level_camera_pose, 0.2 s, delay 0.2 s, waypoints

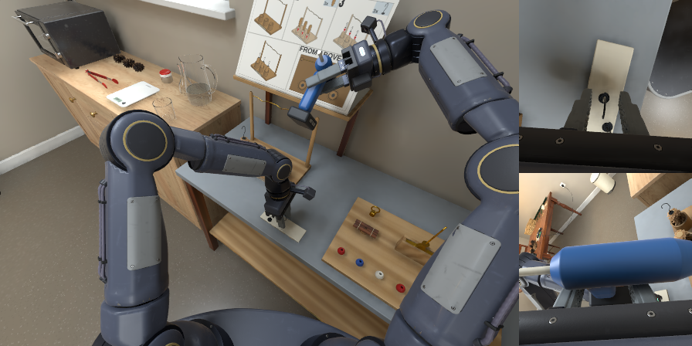R 128 254 503, -87 48 7, 43 70 56, 47. L 79 624 373, 18 98 -11, -50 0 -87, 33. Base. Camera 650, 0 74 67, 100 0 0
R532564376413548507543570556047 L520656343518598489450500413033 B500500500

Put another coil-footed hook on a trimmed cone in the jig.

R532563376413548506543571557045 L520656343518598489450500413000
